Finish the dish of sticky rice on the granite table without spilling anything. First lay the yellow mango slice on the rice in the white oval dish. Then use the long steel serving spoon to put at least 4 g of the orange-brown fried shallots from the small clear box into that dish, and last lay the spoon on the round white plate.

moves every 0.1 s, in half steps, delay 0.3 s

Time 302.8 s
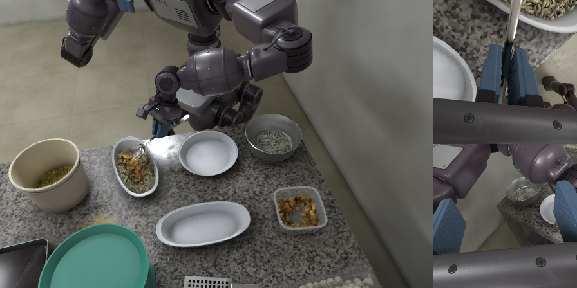C548 R444600479584507446446516417094e359667519 L451679417474592472427500568011e547616433

hold
hold
hold
hold
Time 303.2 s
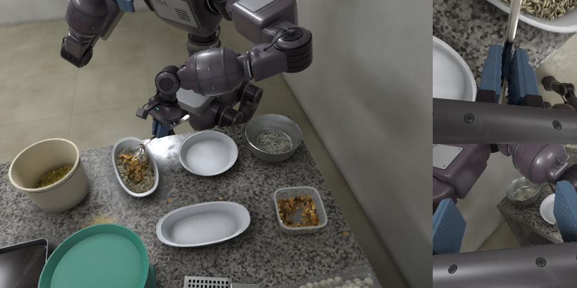C548 R444600479584507446446516417094e359667519 L451679417474592472427500568011e547616433

L499496504507498502500
L498494507516498505500
L498490511530496507500
L498490513539494508500e505488502
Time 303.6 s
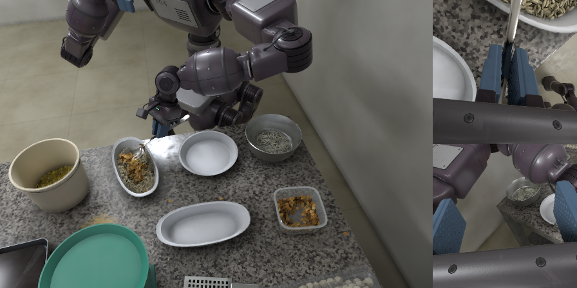C548 R444600479584507446446516417094e359667519 L451679417474592472427500568011e547616433

L498488513544494510500
L496486512546494512500
L495486510546492512500
L494484506544488512500
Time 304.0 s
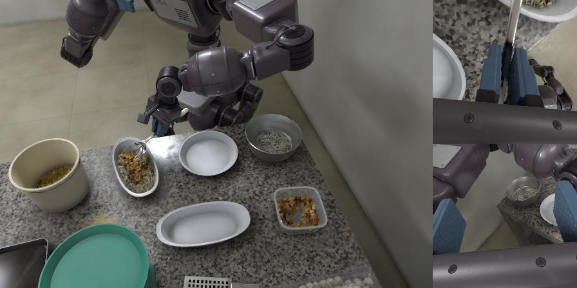C548 R444600479584507446446516417094e359667519 L451677419470595492425482564011e548615434

L493486504542486513500
L491484503543484515500
L490484501543484515500
L491482499541482516500
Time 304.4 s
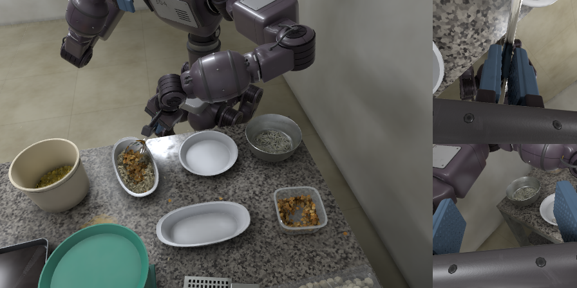C548 R444600479584507446446516417094e359667519 L450674421461590519424457548011e549615434

L492482494539480514500
L493482492539478516500
L492484490537478517500
L494486489536476519500
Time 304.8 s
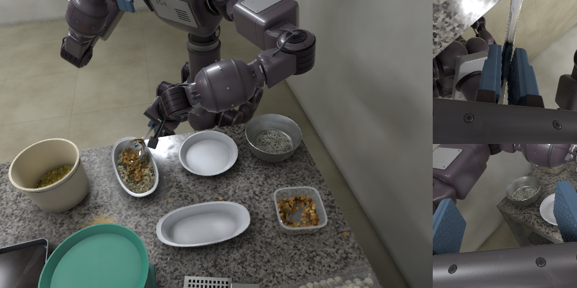C548 R444600479584507446446517417094e359667519 L448671421449577539425438524011e550618434

L496488489535474522500
L499492490532474525500
L501496489528474526500
L503496490526472527500e527522516
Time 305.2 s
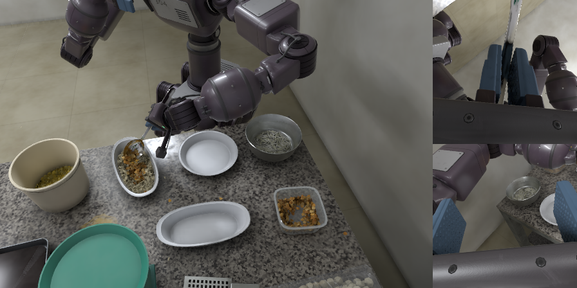C548 R444600479584507446446517417094e359667519 L446667419433558547432427494011e552622435

L507496489527472529500e530524519
L511496488527472529500
L513498487526472527500
L514500487524474526500
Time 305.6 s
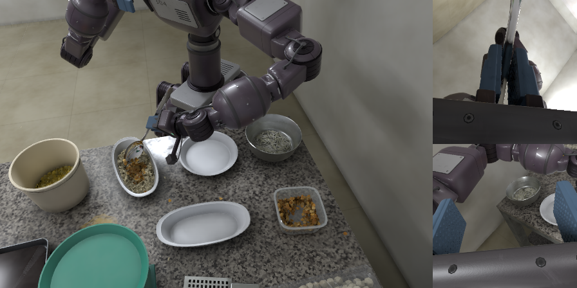C548 R444600479584507446446517417094e359667519 L447666417416534542450420467011e557627438

L511498490520480521500
L508500493513486514500
L501498497507494508500
L500500500
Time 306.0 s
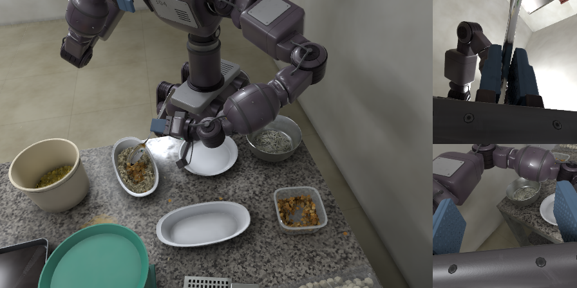C548 R444600479584507446446516417094e359667519 L449666414405511529474420446011e563633443

hold
hold
hold
hold
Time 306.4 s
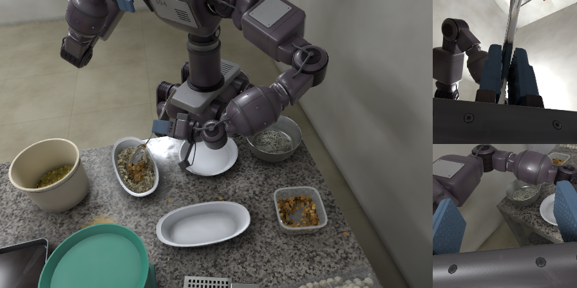C548 R444600479584507446446516417094e359667519 L450666414403505526480422441011e564637445

hold
hold
hold
hold
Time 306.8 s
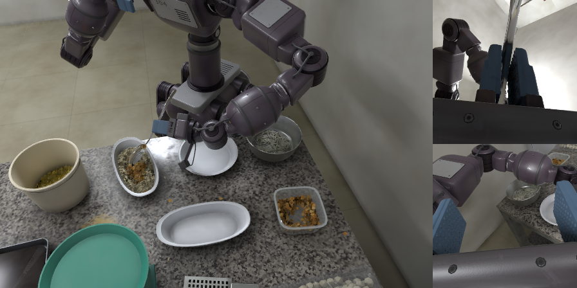C548 R444600479584507446446516417094e359667519 L450666414404505526480422441011e564637445

hold
hold
hold
hold
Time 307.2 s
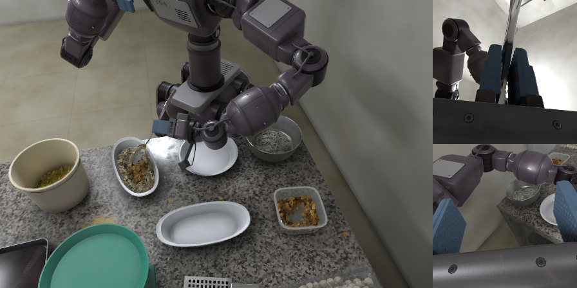C548 R444600479584507446446516417094e359667519 L450666414404505526480422441011e564637445

hold
hold
hold
hold
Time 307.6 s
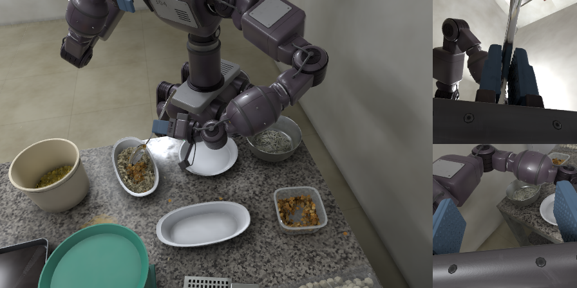C548 R444600479584507446446516417094e359667519 L450666414404505526480422441011e564637445

hold
hold
hold
hold
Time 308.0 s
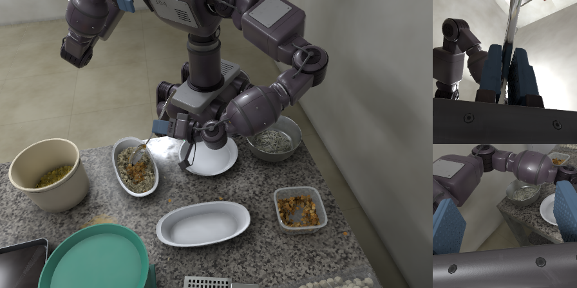C548 R444600479584507446446516417094e359667519 L450666414404505526480422441011e564637445

hold
hold
hold
hold
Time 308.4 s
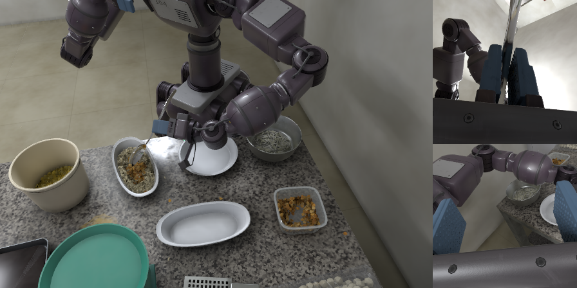C548 R444600479584507446446516417094e359667519 L450666414404505526480422441011e564637445

hold
hold
hold
hold
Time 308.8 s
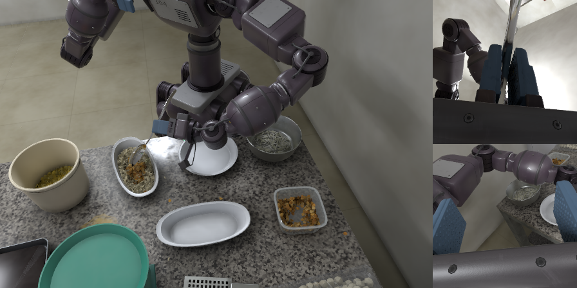C548 R444600479584507446446516417094e359667519 L450666414404505526480422441011e564637445

hold
hold
hold
hold
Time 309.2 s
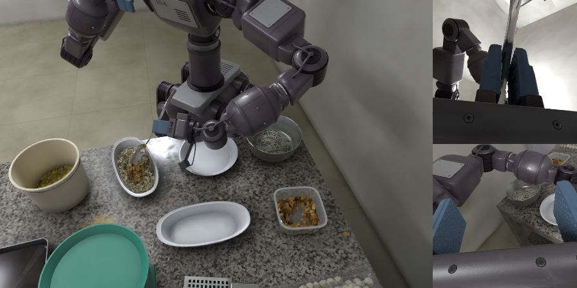C548 R444600479584507446446516417094e359667519 L450666414404505526480422441011e564637445

hold
hold
hold
hold
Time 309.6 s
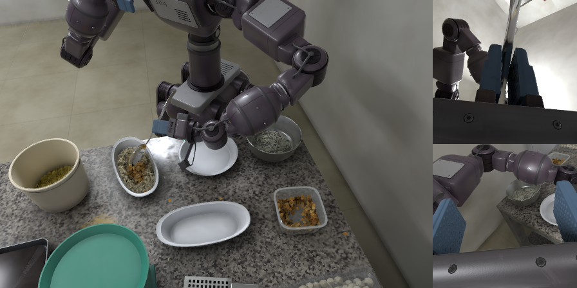C548 R444600479584507446446516417094e359667519 L450666414404505526480422441011e564637445

hold
hold
hold
hold
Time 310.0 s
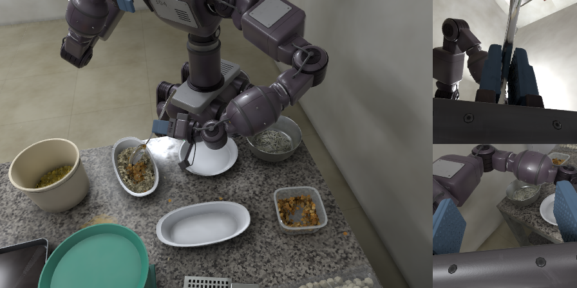C548 R444600479584507446446516417094e359667519 L450666414404505526480422441011e564637445

hold
hold
hold
hold
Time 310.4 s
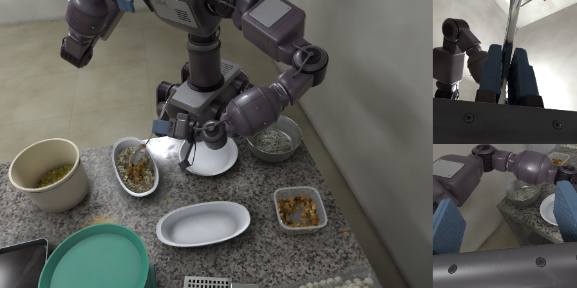C548 R444600479584507446446516417094e359667519 L450666414404505526480422441011e564637445

hold
hold
hold
hold
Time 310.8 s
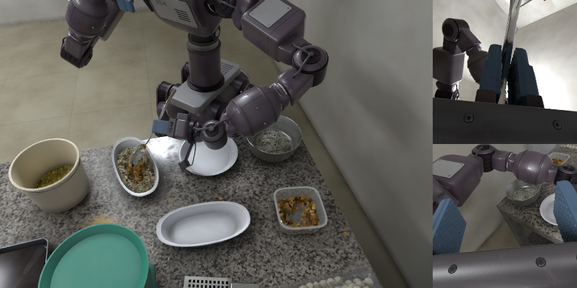C548 R444600479584507446446516417094e359667519 L450666414404505526480422441011e564637445

hold
hold
hold
hold
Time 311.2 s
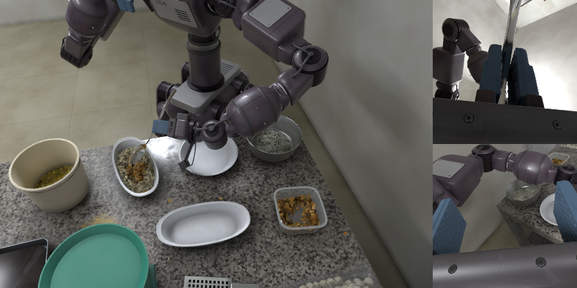C548 R444600479584507446446516417094e359667519 L450666414404505526480422441011e564637445

hold
hold
hold
hold
